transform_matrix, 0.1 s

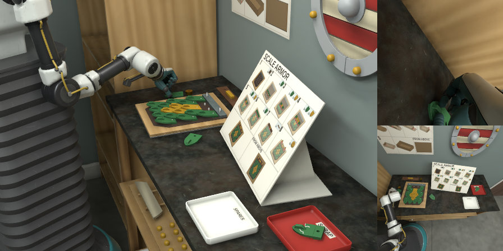R 492 -231 7, 42 -28 -86, 64 77 6, 2, tips 18 34 106, 18 60 108, 6 43 74, -10 40 66, -22 39 59. Base. Camera -675 -1574 748, 61 66 -44, 72 -69 -4
matrix: -0.645 0.638 0.421 0.492 0.578 0.767 -0.279 -0.231 -0.501 0.063 -0.863 0.007; gripper: 0.002; thumb: 0.018 0.034 0.106; index: 0.018 0.060 0.108; middle: 0.006 0.043 0.074; ring: -0.010 0.040 0.066; little: -0.022 0.039 0.059
base: 0.000 0.000 0.000

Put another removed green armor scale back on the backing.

matrix: -0.645 0.638 0.421 0.491 0.577 0.767 -0.279 -0.231 -0.501 0.063 -0.863 0.005; gripper: 0.003; index: 0.019 0.060 0.108; ring: -0.010 0.040 0.065; little: -0.021 0.039 0.059
